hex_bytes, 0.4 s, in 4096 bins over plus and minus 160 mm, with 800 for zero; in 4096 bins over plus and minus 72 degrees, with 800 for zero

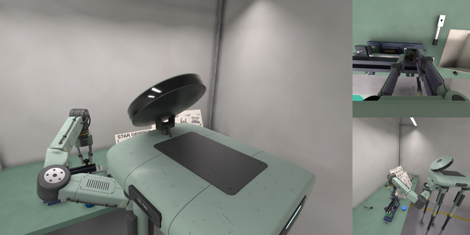R -461 556 870, 0 100 0, 87 0 50, 26. Base. Camera 1580, 1 33 94, 100 -3 0

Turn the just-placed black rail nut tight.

8008008007F68067CCB0D800800800
